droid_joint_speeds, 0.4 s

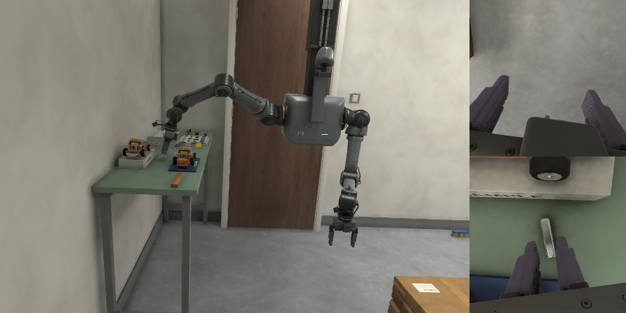R joints 132 43 91 88 52 17 22, 126 -823 903, 7 -25 -97, -96 -27 0, 23. L joints 6 -2 -18 88 -3 -94 21, 450 108 583, 0 0 -100, 0 -100 0, 94. Torso joints 285. Base. Camera 1813 -384 1325, -97 -3 -25, -4 100 5

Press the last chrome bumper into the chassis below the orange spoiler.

[-0.09, 0.13, 0.16, -0.10, -0.09, -0.06, -0.01, 0.75, 0.00, 0.00, 0.00, 0.00, 0.00, 0.00, 0.00, 0.00, 0.000, 0.000, 0.000, 0.000]
